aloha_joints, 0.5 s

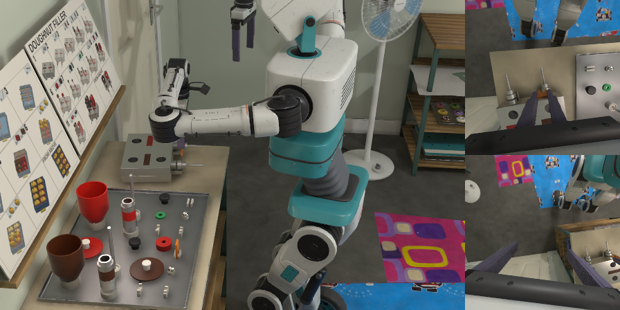R joints -13 130 24 109 -51 84 -150, 382 -336 297, 0 0 -100, 0 100 0, 128. L joints 83 23 -82 97 85 -97 95, 442 63 119, -1 1 -100, -36 93 1, 25. Torso joints 354. Base. Camera -351 1618 1128, 31 -79 -52, -93 -37 1
[1.450, 0.393, -1.426, 1.692, 1.481, -1.691, 1.656, 0.19, -0.229, 2.273, 0.427, 1.900, -0.889, 1.464, -2.614, 1.00, 0.354, 0.000, 0.000, 0.000]

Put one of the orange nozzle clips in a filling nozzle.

[1.475, 0.057, -1.452, 1.218, 1.442, -1.645, 1.562, 0.00, -0.229, 2.272, 0.427, 1.902, -0.889, 1.463, -2.613, 1.00, 0.355, 0.000, 0.000, 0.000]
